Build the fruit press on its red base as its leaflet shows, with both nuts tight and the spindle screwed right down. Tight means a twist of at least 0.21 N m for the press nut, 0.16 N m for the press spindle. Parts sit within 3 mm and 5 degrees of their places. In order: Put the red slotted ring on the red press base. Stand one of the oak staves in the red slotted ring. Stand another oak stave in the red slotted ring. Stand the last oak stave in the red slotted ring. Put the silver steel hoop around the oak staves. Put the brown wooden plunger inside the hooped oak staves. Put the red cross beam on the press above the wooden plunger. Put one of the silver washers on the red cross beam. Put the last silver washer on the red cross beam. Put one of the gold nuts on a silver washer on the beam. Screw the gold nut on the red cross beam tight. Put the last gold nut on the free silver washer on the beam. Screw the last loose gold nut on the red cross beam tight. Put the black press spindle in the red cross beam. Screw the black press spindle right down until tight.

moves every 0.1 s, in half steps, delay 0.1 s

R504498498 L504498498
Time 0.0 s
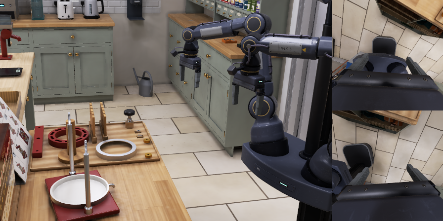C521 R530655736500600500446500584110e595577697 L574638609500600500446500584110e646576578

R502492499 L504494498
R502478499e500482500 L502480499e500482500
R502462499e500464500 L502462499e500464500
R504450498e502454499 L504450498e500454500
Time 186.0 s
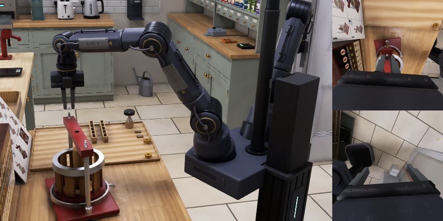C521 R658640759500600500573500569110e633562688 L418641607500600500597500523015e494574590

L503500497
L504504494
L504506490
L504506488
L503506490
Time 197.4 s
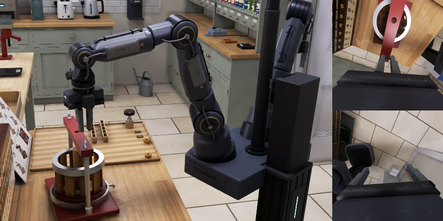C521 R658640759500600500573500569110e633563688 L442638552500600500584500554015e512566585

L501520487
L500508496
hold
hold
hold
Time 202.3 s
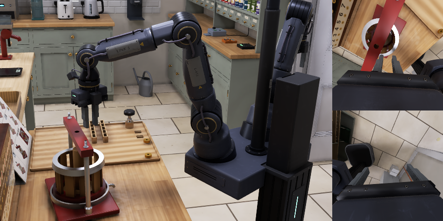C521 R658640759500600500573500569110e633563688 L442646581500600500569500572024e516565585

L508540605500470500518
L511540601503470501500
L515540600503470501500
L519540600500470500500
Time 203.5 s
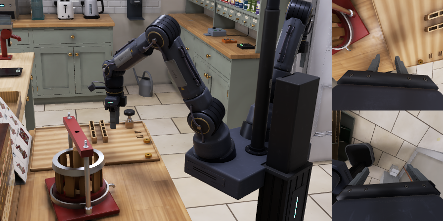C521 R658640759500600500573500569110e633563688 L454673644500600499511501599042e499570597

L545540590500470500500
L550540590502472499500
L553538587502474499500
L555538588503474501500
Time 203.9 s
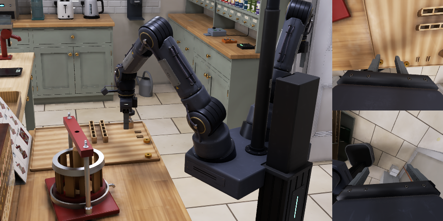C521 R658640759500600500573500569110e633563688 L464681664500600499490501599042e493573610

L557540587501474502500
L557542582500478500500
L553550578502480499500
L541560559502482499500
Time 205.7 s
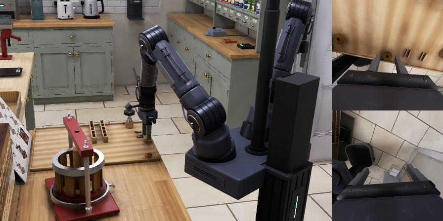C521 R658640759500600500573500569110e633563688 L482705692500600500463500593042e490586643

L501528497
L501530497
L501522497
L500512496
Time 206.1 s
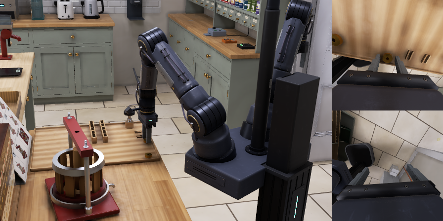C521 R658640759500600500573500569110e633563688 L482710692500600500463500593042e489588645

hold
L499498498
L499500498500500500460
L501500497500500500460
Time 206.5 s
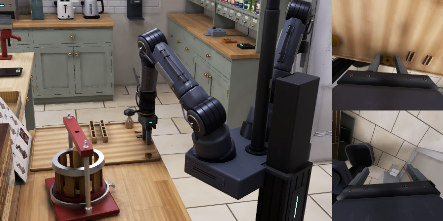C521 R658640759500600500573500569110e633563688 L482712692500600500463500593042e489589646

L501498497500500500460
hold
L499498498500500500471
hold
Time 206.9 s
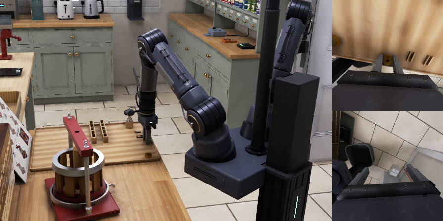C521 R658640759500600500573500569110e633563688 L483711691500600500463500593027e489589646

hold
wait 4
L498472496
L496442491500498500500
L484420472500486500500
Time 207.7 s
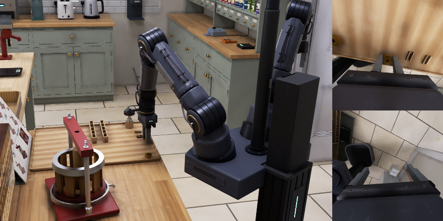C521 R658640760500600500573500569110e633563688 L482708691500600500463500593027e489588645

L470420447500472500500
L453430426500460500500
L447446413499454498500
L443454409499450498500e507470422
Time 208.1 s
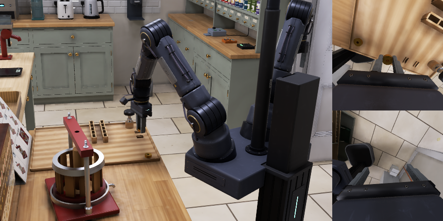C521 R658640759500600500573500569110e633563688 L473692678500600500440500580027e493576627

L445456408500448500500e512474424
L448456405500444500500
L453456405498442501500
L454454404498438501500
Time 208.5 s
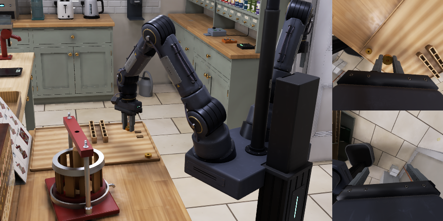C521 R658640759500600500573500569110e633563688 L464684661500600500416500555027e495572615

L456454403500436500500
L461454399500434500500
L463454398500434500500
L467454399498434501500
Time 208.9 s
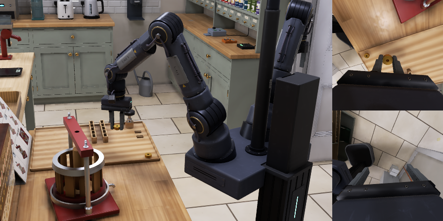C521 R658640759500600500573500569110e633563688 L455674641501600500401500511027e502568603

L469452398498432501500
L474454398500432500500
L477454395500432500500
L481454395500432500500
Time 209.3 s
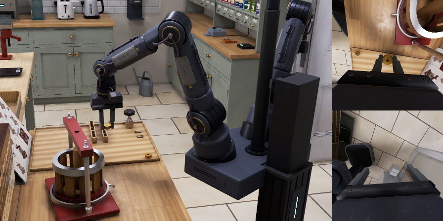C521 R658640759500600500573500569110e633563688 L448665620500600501407501462027e509566594

L485452394498432501500
L489454392498434501500
L492456395499438498500
L494456396499438498500
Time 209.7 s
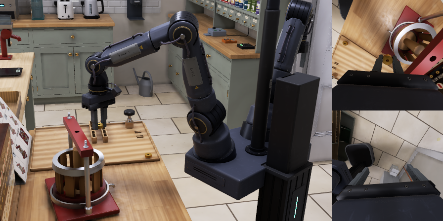C521 R658640759500600500573500569110e633563688 L445655598500600500436500423027e515565587

L497454393498440501500
L502454393498444501500
L506454392500444500500
L506456394500448500500
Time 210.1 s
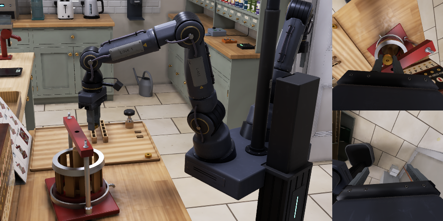C521 R658640759500600500573500569110e633563688 L445645575500600500474500403027e518564585

L508458397500454500500
L509462401497460499500
L509472412497466499500
L506496439500478500500
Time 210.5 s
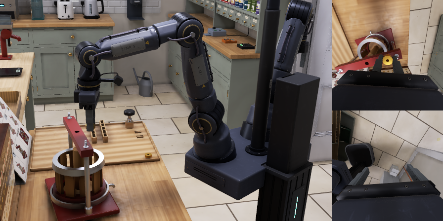C521 R658640759500600500573500569110e633563688 L446637554500600500507500400027e517565586

L502518467500490500500
L501518487
L502506495
hold
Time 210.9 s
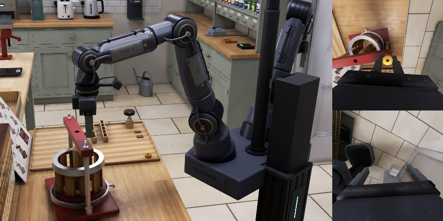C521 R657640759500600500573500569110e633563688 L446639548501600500514500401027e512566587

hold
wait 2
L501500502
L502500504
hold
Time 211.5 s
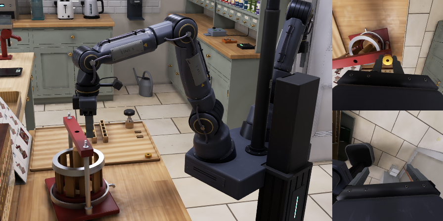C521 R658640759500600500573500569110e633563688 L446639548501600500514500401027e512566587

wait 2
L499500498
L495502498
L490504497
L490506497
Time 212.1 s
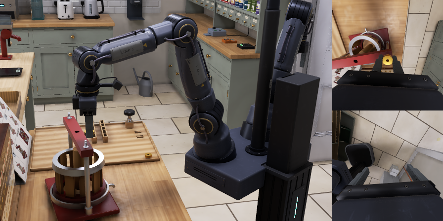C521 R658640759500600500573500569110e633563688 L446640548500600500514500401027e512566587

L491506499
L493506499
L496508500
L497510499
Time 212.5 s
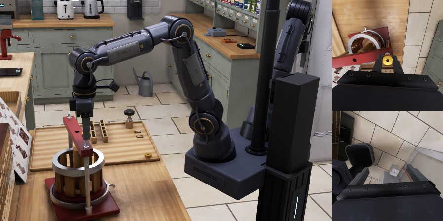C521 R658640759500600500573500569110e633563688 L444641548501600500514500401027e509567588

L497510499
L499510498
L502510499
L502512499
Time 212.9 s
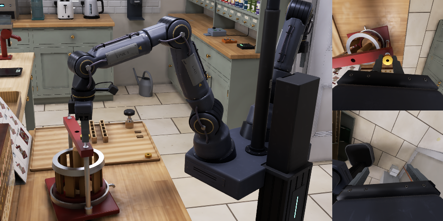C521 R658640759500600500573500569110e633563688 L443643548501600500514500401027e507567588

L500512500
L500512500
L500510500
L502510499
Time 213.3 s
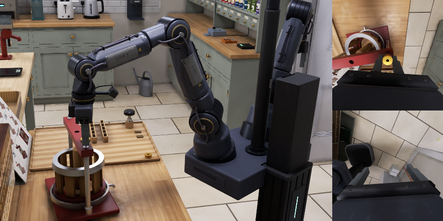C521 R658640759500600500573500569110e633563688 L443646548501600500514500401027e507567589

L502510499
L501510497
L502498499
hold
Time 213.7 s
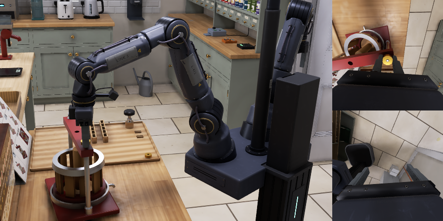C521 R658640759500600500573500569110e633563688 L443647548501600500514500401027e506568589

hold
hold
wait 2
L499498498501548502500
L499498498499596503500
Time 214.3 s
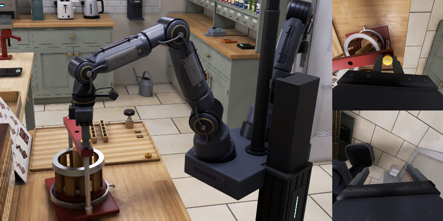C521 R658640759500600500573500569110e633563688 L443647548501600500514500401027e506568589

L498500496499620503500
L498500496501622502500
L499500498501620502500
L499500498501620502500
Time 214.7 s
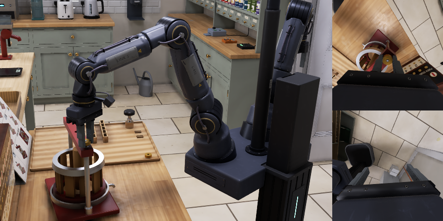C521 R658640759500600500573500569110e633563688 L443647548500600500441500419027e507568588

L499500498500620500500
L499500498500620500500
L499500498500622500500
L499500498500620500500
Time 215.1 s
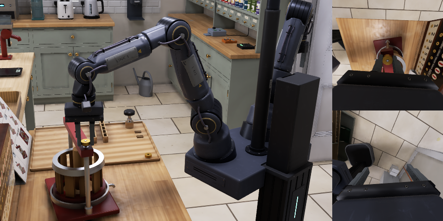C521 R658640759500600500573500569110e633563688 L443648548500600500400500493027e507568587

L500500500500622500500
L500500500500620500500
L500500500500620500500
L500500500500622500500
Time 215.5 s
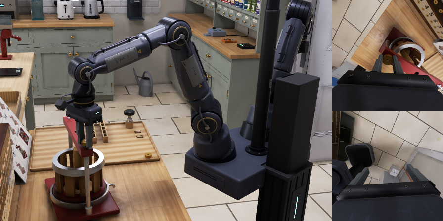C521 R658640759500600500573500569110e633563688 L443648548500600500429500571027e507568586

L500500500500622500500
L500500500498620501500
L500500500498620501500
L502500499500622500500
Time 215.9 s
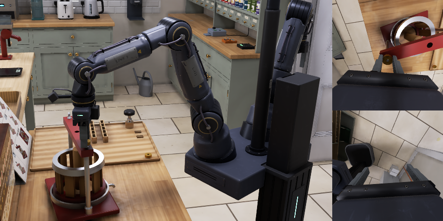C521 R658640759500600500573500569110e633563688 L442648548500600500509500600027e508568585

L502500499500618500500
L502500499498620501500
L502500499500622500500
L502500499500620500500
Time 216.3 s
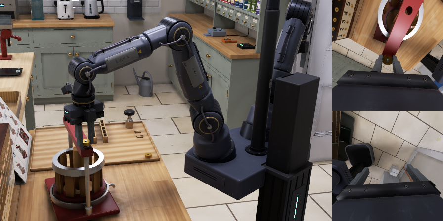C521 R658640759500600500573500569110e633563688 L443648548500600500582500557027e508568585

L502500499499622503500
L502500499498616501500
L501500497500590500500
L501500497500560500500
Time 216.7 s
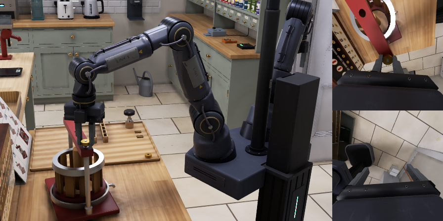C521 R658640759500600500573500569110e633563688 L443648548500600500597500476027e509567584

L501500497498544501500
L501500497500540500500
L501500497500540500500
L501500497500538500514
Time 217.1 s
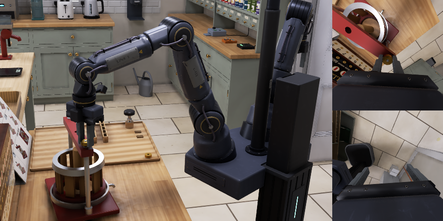C521 R658640759500600500573500569110e633563688 L443648548500600500581500442027e509568584

L501500497500524500511
hold
hold
hold
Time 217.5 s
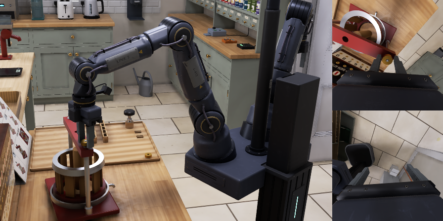C521 R658640759500600500573500569110e633563688 L443648548500600500569500428041e509568584

hold
L500498500500492500500
L500498500500454500500
L500500500500412500500
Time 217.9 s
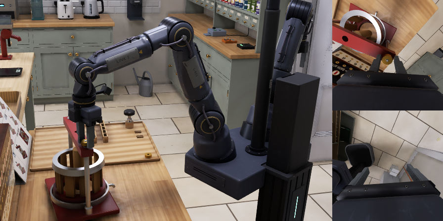C521 R658640759500600500573500569110e633563688 L443648548500600500571500430038e509568584

L500500500500388500500
L500500500500384500500
L500498500500382500500
L500498500501386502500
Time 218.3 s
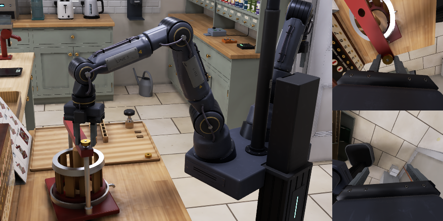C521 R658640759500600500573500569110e633563688 L443648548500600500600500495038e509568584

L500498500500382500500
L500500500500380500500
L499500498500384500500
L501500497500384500500
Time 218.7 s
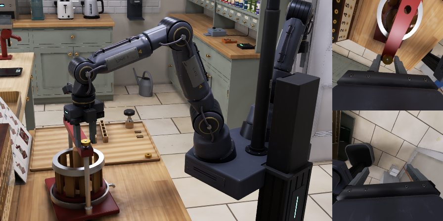C521 R658640759500600500573500569110e633563688 L443648548500600500570500571038e508568585

L502498499500384500500
L502498499501384502500
L502500499501382502500
L502500499502382499500
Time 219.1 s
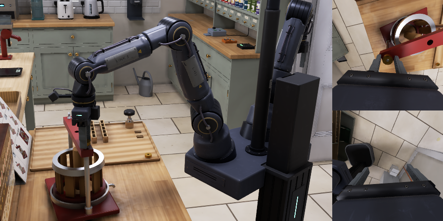C521 R658640759500600500573500569110e633563688 L443648548499600500494500600038e508567586

L502500499502382499500
L502498499500382500500
L502500499500386500500
L502500499501382502500
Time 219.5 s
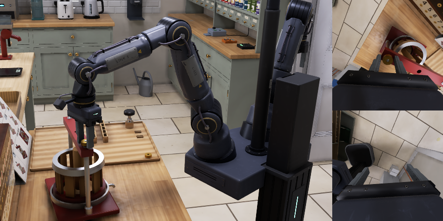C521 R658640759500600500573500569110e633563688 L443648548500600500421500562038e507568586

L500500500501382502500
L502498499500382500500
L500498500502384499500
L502498499500380500500
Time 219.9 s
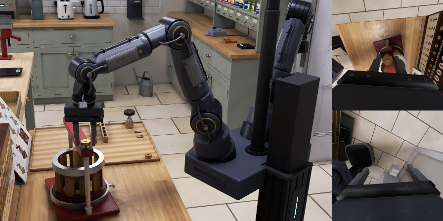C521 R658640759500600500573500569110e633563688 L443648548500600500401500483038e507568587

L500500500500382500500
L502500499500382500500
L500500500501384502500
L502500499501392502500
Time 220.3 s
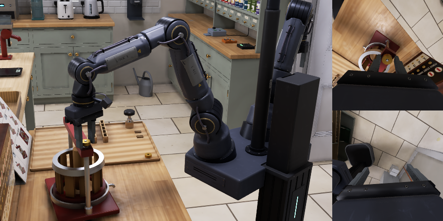C521 R658640759500600500573500569110e633563688 L443648548500600500449500414038e506568588

L502498499500432500500
hold
L500500500500496500500
hold
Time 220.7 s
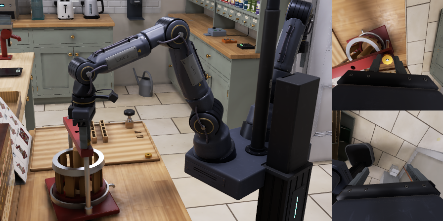C521 R658640759500600500573500569110e633563688 L443648548500600500498500400038e506568589

L502500499500500500462
hold
hold
hold
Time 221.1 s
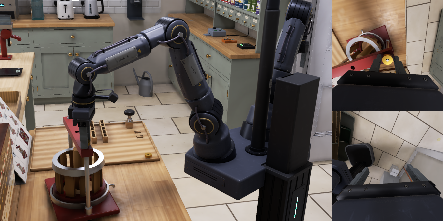C521 R658640759500600500573500569110e633563688 L443648548500600500498500400029e506568589

L501498497500508500500
L501498497500546500500
L501498497500590500500
L501498497500614500500
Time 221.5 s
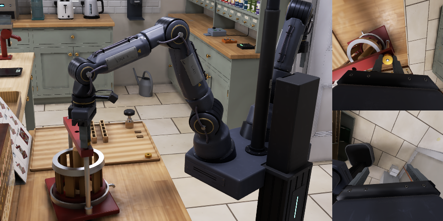C521 R658640759500600500573500569110e633563688 L443648548500600500486500401027e506568589

L501498497500616500500
L501498497498618501500
L501498497498616501500
L501498497500618500500
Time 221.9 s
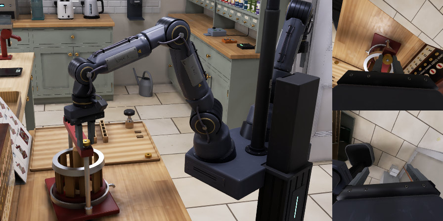C521 R658640759500600500573500569110e633563688 L443648548500600500418500443027e507568588

L501498497500618500500
L501498497498618501500
L501498497498616501500
L501498497500616500500
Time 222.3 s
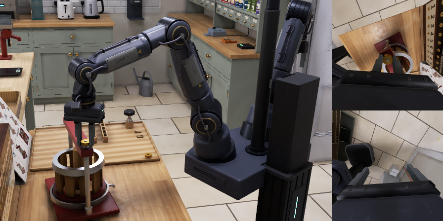C521 R658640759500600500573500569110e633563688 L443648548500600500406500534027e507568586

L501498497500618500500
L501498497498620501500
L501498497498618501500
L501498497500618500500
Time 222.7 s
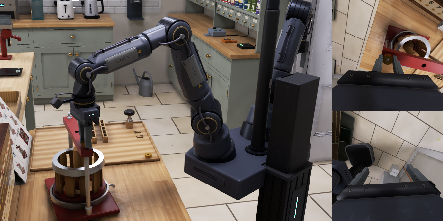C521 R658640759500600500573500569110e633563688 L443648548500600500454500589027e508568586

L501498497500618500500
L501498497498618501500
L499498498499616503500
L499498498500616500500
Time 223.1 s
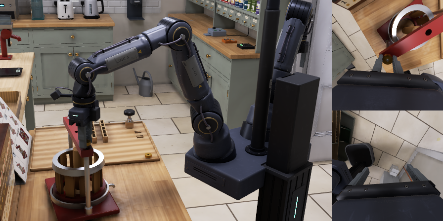C521 R658640759500600500573500569110e633563688 L443648548500600500536500593027e508568585

L501498497498612501500
L501498497499586503500
L501498497500556500500
L501498497500542500500
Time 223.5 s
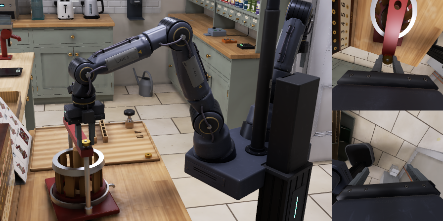C521 R658640759500600500573500569110e633563688 L443648548500600500590500543027e508568585

L499498498501540502500
L499498498500538500500
L499498498500538500500
L501498497501538502500
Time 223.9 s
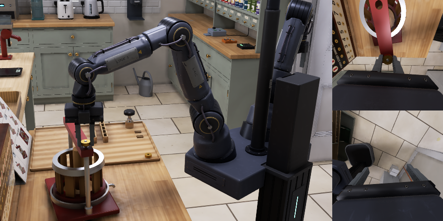C521 R658640759500600500573500569110e633563688 L443648548500600500599500514027e508568585

L501498497499540503500
L501498497498538501500
L501498497500538500500
L501498497500538500500
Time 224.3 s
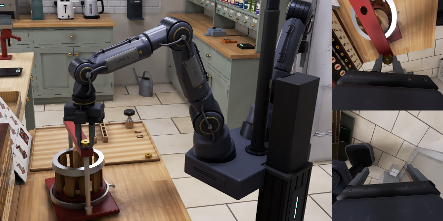C521 R658640759500600500573500569110e633563688 L443648548500600500599500487027e508568584

L501498497498538501500
L501498497498538501500
L501498497500540500500
L501498497500540500500
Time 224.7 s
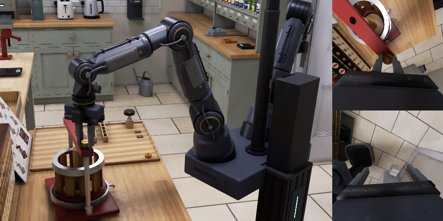C521 R658640759500600500573500569110e633563688 L443648548500600500592500460027e508568584

L501498497498538501500
L501498497498538501500
L501498497500536500514
L501498497500524500511
